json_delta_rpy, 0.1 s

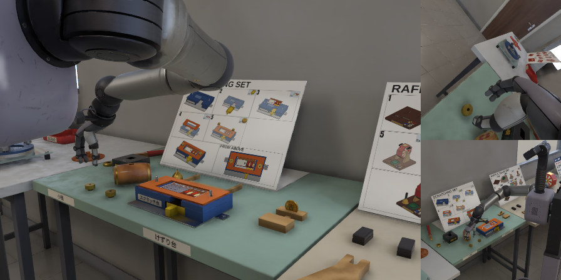R 454 204 81, -1 0 -100, 34 94 -1, 39, tips 13 12 105, 20 64 105, 5 63 105, -8 34 56. Base. Camera -290 -397 315, 92 34 -20, 34 -94 -2

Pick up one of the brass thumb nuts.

{"arm": {"position": {"x": 0.0, "y": 0.7, "z": -5.0}, "grip": 0.46, "index": {"index_x": 0.0, "index_y": 1.5, "index_z": 0.0}}}
